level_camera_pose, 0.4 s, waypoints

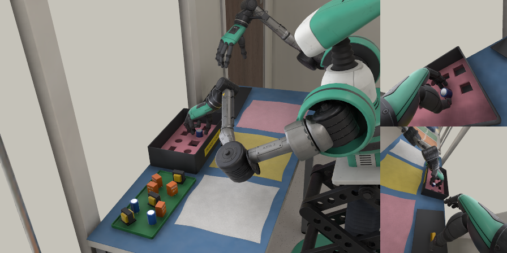R 129 627 1628, 0 100 0, -74 0 -68, 96, tips 15 -12 123, 21 106 124, 4 106 125, -13 107 122, -28 104 102. L -30 803 1392, -5 100 3, 97 6 -23, 33, tips 15 -23 125, 24 -71 126, 6 -70 126, -10 -40 63, -22 -39 58. Base. Camera 849, -4 49 87, 100 8 0
R532657657500600500426500432096t500500500i500500500m500500500r500500500l500500500 L493701598495600503597506477033t500500500i500500500m500500500r500500500l500500500 B500500500

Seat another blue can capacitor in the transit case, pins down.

L493700598495600503597506477036t500502500i500498500m500498500r500500503l500500501
